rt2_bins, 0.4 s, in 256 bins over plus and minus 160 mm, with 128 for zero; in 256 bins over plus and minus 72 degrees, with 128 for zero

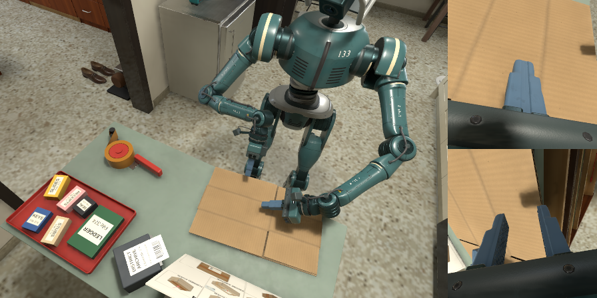R 437 -140 54, 54 1 -84, -84 0 -54, 34. L 558 -50 55, 3 -86 -51, -100 -4 0, 0. Base. Camera 1011 -109 893, -60 -14 -79, -30 95 6

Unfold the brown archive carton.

0 128 127 116 128 128 128 175 129 126 104 128 128 128 254 128 128 128
